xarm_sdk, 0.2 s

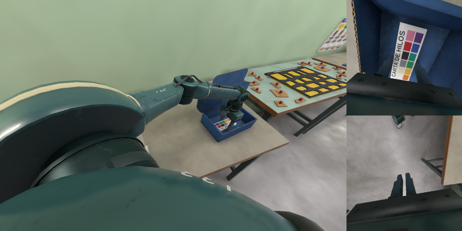R 427 -266 261, 0 0 -100, 35 94 0, 9. L 607 181 32, -1 0 -100, 30 95 0, 55. Base. Head 48 46. Camera 83 60 557, 46 51 -72, 74 -67 0
right.set_servo_cartesian([427.2, -266.3, 261.3, -179.9, 0.0, 159.8])
right.set_gripper_position(71)
left.set_servo_cartesian([607.5, 180.7, 31.9, -179.8, -0.3, 162.6])
left.set_gripper_position(428)
base.move(0.0, 0.0, 0.0)
head.move(47.9, 46.1)

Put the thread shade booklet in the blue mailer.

right.set_servo_cartesian([427.4, -266.2, 262.0, -179.9, 0.0, 159.8])
right.set_gripper_position(74)
left.set_servo_cartesian([608.0, 181.3, 17.6, -179.8, -0.2, 162.6])
left.set_gripper_position(513)
base.move(0.0, 0.1, 0.0)
